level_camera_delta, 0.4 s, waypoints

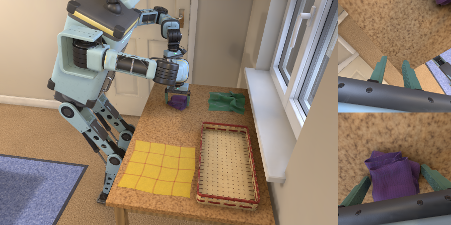R 64 794 1248, 1 100 0, -98 1 21, 110. L 39 690 1476, 1 100 -1, -85 1 -53, 34. Base. Camera 1561, 1 57 82, 100 -2 0

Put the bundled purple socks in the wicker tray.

R500501500500499500475 L500500500 B500500500
